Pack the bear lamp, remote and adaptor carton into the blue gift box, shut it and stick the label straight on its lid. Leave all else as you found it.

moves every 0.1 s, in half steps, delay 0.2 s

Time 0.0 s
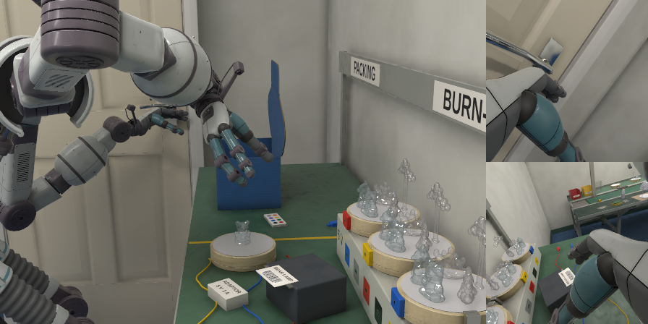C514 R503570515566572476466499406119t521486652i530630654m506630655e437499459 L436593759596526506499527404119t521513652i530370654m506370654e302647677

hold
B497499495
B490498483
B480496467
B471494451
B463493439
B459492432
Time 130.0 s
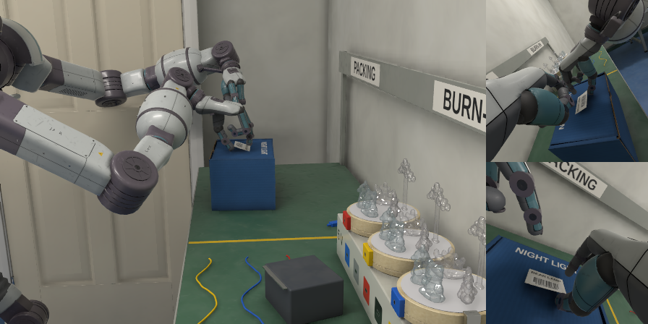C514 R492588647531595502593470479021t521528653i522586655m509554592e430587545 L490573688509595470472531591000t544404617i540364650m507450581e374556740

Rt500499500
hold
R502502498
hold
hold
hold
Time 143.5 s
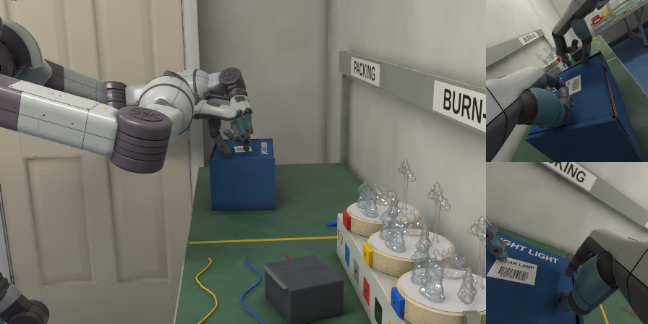C514 R491588631531595503593470480018t521531653i522586655m509554592e445556520 L494596677509595471472531591000t544404617i540365650m507450581e377565735

L497524490
Rt500497501 L500524500
Rt500497500 L501520512i501500500
L502516520
Rt500496500 L501510526
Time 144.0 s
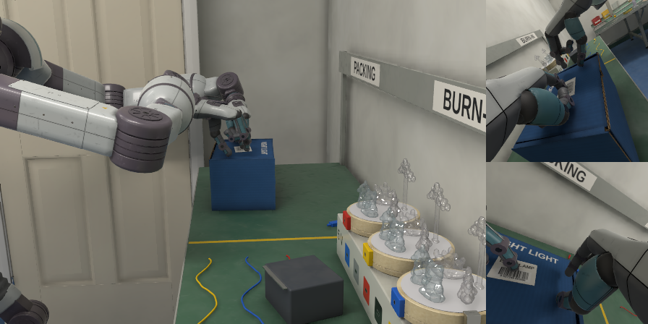C514 R491588631531595503593470480018t521531653i522586655m509554592e445556520 L493599676509595469472532590000t544404617i540360648m507450581e376567735

L503508529i500505503
Rt500496501 L509506525i499509504
L518506514i499508504
L522506503i498511505
L521508490i497510504
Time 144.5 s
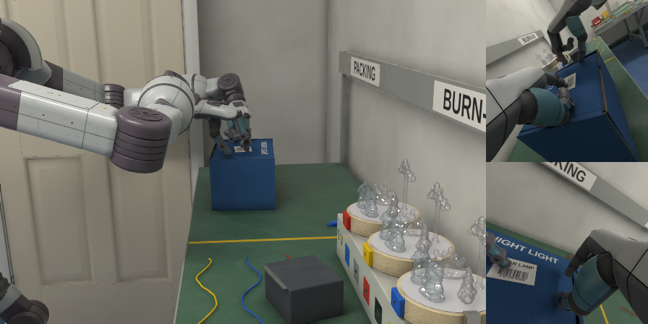C514 R491588631531595503593470479019t522531653i522586655m509554592e445556520 L495599681509595469472533590000t544404617i543358647m507450581e377567734

Rt500495501 L516508482i495510504
L511510477i495510504
L507512473i495510504
Rt500494501 L506514470e504498498
L506516468
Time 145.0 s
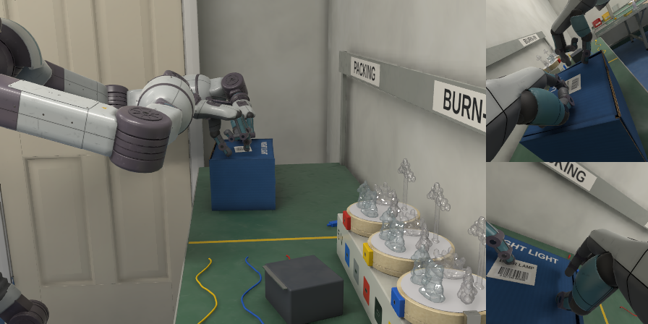C514 R491588631531595502593470479019t521531653i522586655m509554592e445556520 L497598676509594467472534590000t544404617i539366651m507450581e380568732

L506518470i499505501
L504518470
Rt500493501 L497518471i500503501
L489518478i501503501
L479518489i502503501
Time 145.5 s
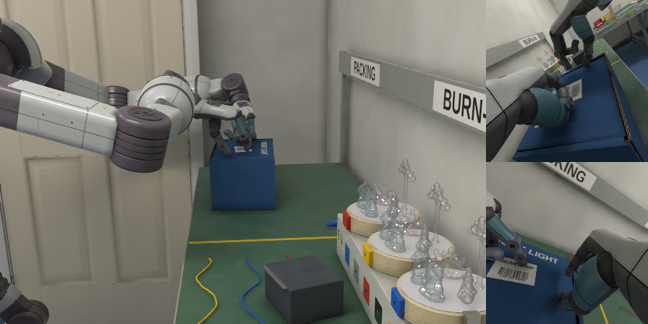C514 R491588631531595502593470479019t521531653i522586655m509554592e445556520 L497598670510594467472534590000t544404617i537367650m507450581e381569731

L474516495i503504501
L472514497i503505502
L473514503i504506503
Rt499493501 L478512512i504507503
L488510519i504510504
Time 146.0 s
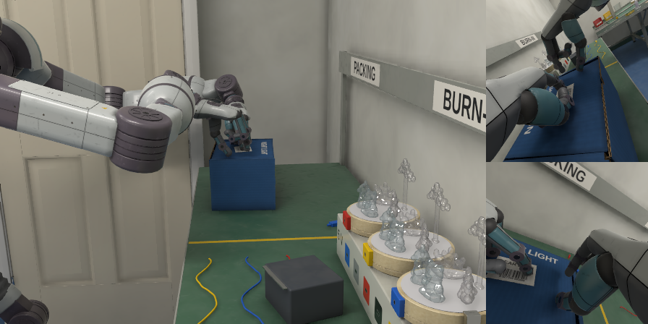C514 R491588630531595503593470479020t522530653i522586655m509554592e445556519 L491599668510594468471533590000t544404617i538360648m507450581e375569734

L495510528
L498510532
L498510532e497488508
L498510532i498511504e497486508
L500510532i497512504
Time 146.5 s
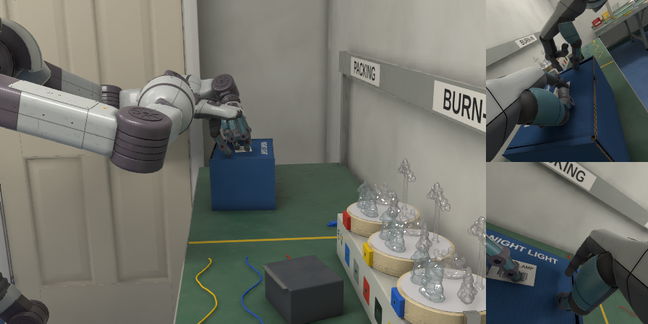C514 R491588630531595503593470479020t522530653i522586655m509554592e445556520 L489599674509594468472533590000t544404617i544360648m507450581e372567736

L500510532i497512504
L500510530i496513504
L501510522i496514505
Li496514505
L501512506i497514505
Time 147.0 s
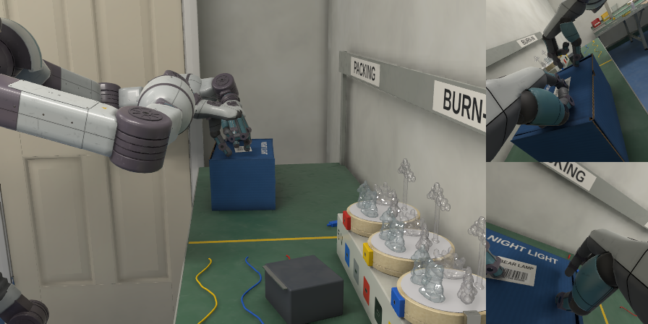C514 R491588630531595503593470479020t522530653i522586655m509554592e445556520 L489599680509594468472533590000t544404617i541362649m507450581e371566737

Li497515505
hold
Rt498493501 Li497515504
R500506502 L501510506i497516505
R500490502 L501492506
R496472500t498493500 L501472508i497516505
R480460485498496496500t500499500 L499448510
R459458469497494494500t501505499 L495428511i499500500
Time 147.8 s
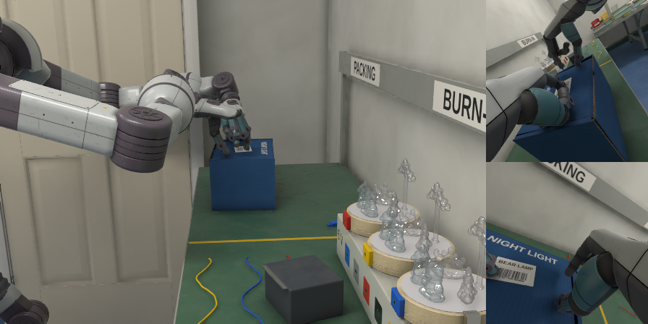C514 R490586631531595502593470480026t520524654i522586655m509554592e445555520 L489596681509595469472532590000t544404617i538374653m507450581e371565738

R441464455495490493500e502478454 L491414511i502490497e500462514
R434472448493490493500t501504500e498478449 L488416513i502488496e500462514
R432478447493490493500e496484449 L490428515i502491497e501470510
R432478449493490495500e494486451 L495446511i501495498e501480506
R432480449493490495500t500501500e494486453 L497472508
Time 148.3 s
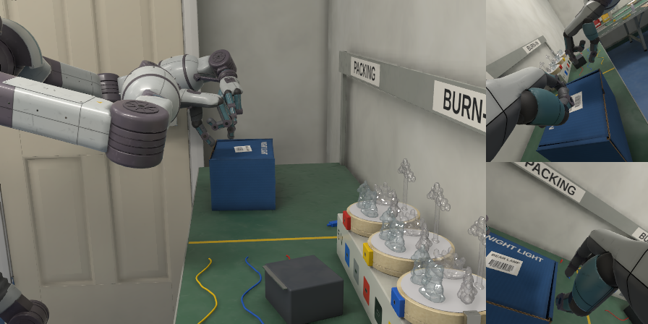C514 R474576618538593501592463489021t521529654i522586655m509554592e445550508 L486575685509595471472531591000t544404617i540365650m507450581e371557741

R436480450493490495500e493484455 Li500499500
R443484457493490495500e492486463
R454486464494492497500e493488471
R474492481
R491500493498500500500
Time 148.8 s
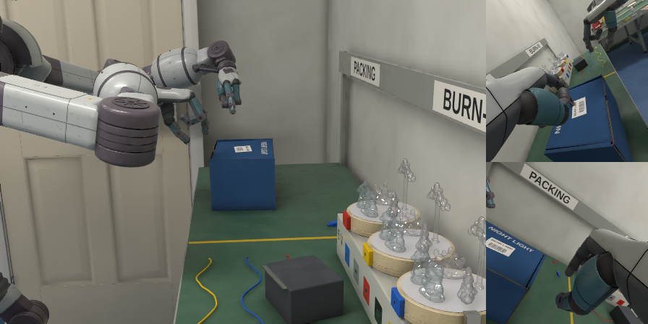C514 R461571607542591500591458499020t521530654i522586655m509554592e443547496 L486572685509595470472531591000t544404617i540364650m507450581e371555742

hold
hold
hold
hold
hold
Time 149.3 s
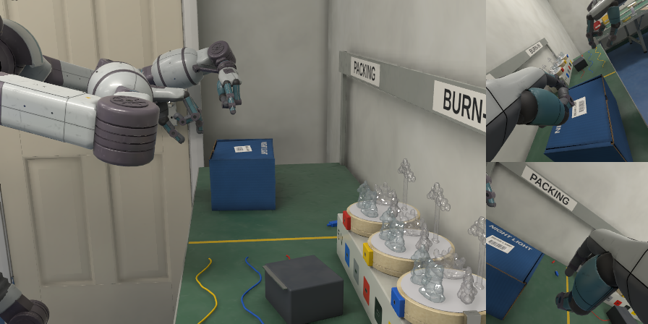C514 R460571606542591500591458499020t521530654i522586655m509554592e443547496 L486573685509595470472531591000t544404617i540364650m507450581e371555742

hold
hold
hold
hold
hold
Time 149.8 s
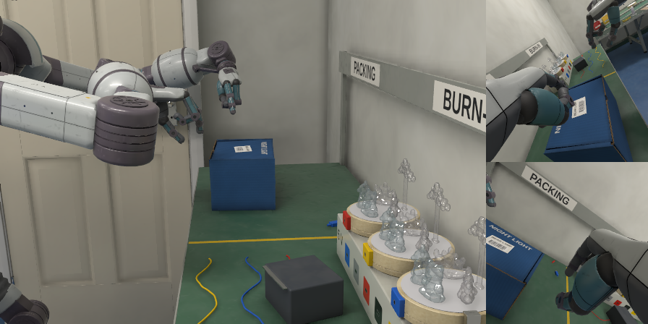C514 R460571606542591499591458499020t521530654i522586655m509554592e443547496 L486573685509595470472531591000t544404617i540364650m507450581e371555742

hold
hold
hold
hold
hold
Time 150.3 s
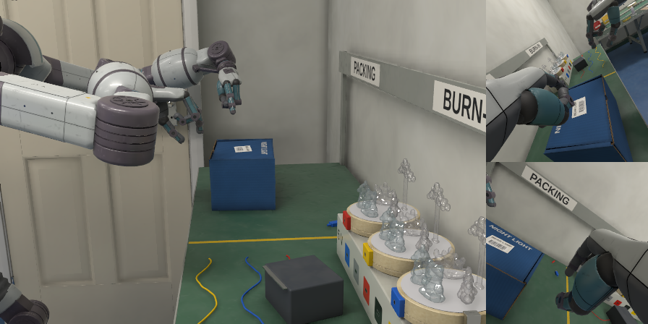C514 R460571606542591499591458499020t521530654i522586655m509554592e443547496 L486573685509595470472531591000t544404617i540364650m507450581e371555742

done
